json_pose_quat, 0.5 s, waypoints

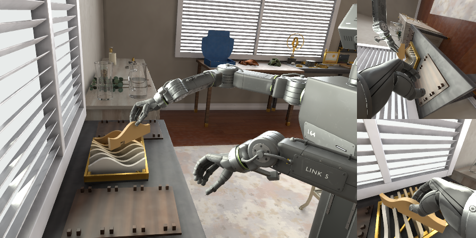R 669 -384 939, 54 35 -76, 59 -81 5, 7, tips 12 28 105, 18 48 105, 3 47 105, -11 46 102, -23 44 92. L 576 40 921, 56 -5 -83, 6 100 -2, 26, tips 13 -20 105, 18 -59 105, 3 -59 105, -11 -59 102, -23 -60 92. Base. Camera 882 564 1331, -36 -86 -36, -93 36 6
{"right": {"position": [0.669, -0.384, 0.939], "rotation": [0.085, -0.890, -0.298, -0.333], "gripper": 0.007, "thumb": [0.012, 0.028, 0.105], "index": [0.018, 0.048, 0.105], "middle": [0.003, 0.047, 0.105], "ring": [-0.011, 0.046, 0.102], "little": [-0.023, 0.044, 0.092]}, "left": {"position": [0.576, 0.040, 0.921], "rotation": [0.291, 0.026, 0.956, -0.021], "gripper": 0.026, "thumb": [0.013, -0.020, 0.105], "index": [0.018, -0.059, 0.105], "middle": [0.003, -0.059, 0.105], "ring": [-0.011, -0.059, 0.102], "little": [-0.023, -0.060, 0.092]}, "base": [0.000, 0.000, 0.000]}

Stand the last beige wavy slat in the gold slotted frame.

{"right": {"position": [0.679, -0.453, 0.939], "rotation": [0.000, -0.932, -0.101, -0.348], "gripper": 0.000, "thumb": [0.011, 0.044, 0.100], "index": [0.017, 0.040, 0.102], "middle": [0.004, 0.041, 0.102], "ring": [-0.010, 0.044, 0.102], "little": [-0.023, 0.045, 0.092]}, "left": {"thumb": [0.012, -0.019, 0.104], "ring": [-0.011, -0.059, 0.103], "little": [-0.023, -0.061, 0.092]}}
